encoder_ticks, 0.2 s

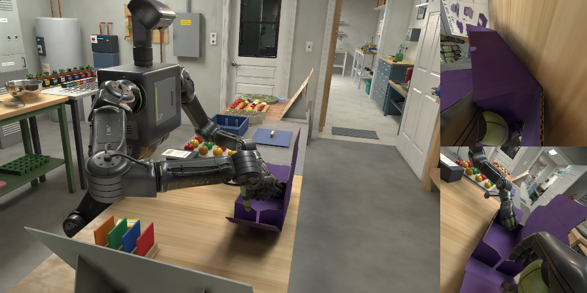R joints 57 58 -62 96 116 -62 -60, 451 -191 145, 0 22 -98, 12 97 22, 37, tips 15 21 125, 21 73 125, 4 73 125, -12 74 121, -28 76 109. L joints 13 35 -37 108 40 -37 -67, 486 110 21, 76 2 -65, -3 100 0, 0, tips 15 -40 125, 21 -52 126, 4 -52 125, -12 -51 120, -27 -50 109. Torso joints 445. Base. Camera 594 -1027 617, -26 90 -34, 96 29 3
2697,2712,1346,3139,3363,1337,1367,37,15,21,125,21,73,125,4,73,125,-12,74,121,-28,76,109,2196,2450,1627,3280,2498,1626,1289,0,15,-40,125,21,-52,126,4,-52,125,-12,-51,120,-27,-50,109,445,0,0,2048

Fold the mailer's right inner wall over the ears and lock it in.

2627,2754,1420,3025,3547,1258,1167,37,15,21,125,20,72,125,4,73,126,-12,74,121,-27,76,109,2167,2449,1622,3261,2474,1694,1260,0,20,-76,106,19,-31,116,4,-44,120,-12,-50,120,-27,-49,109,444,0,0,2048
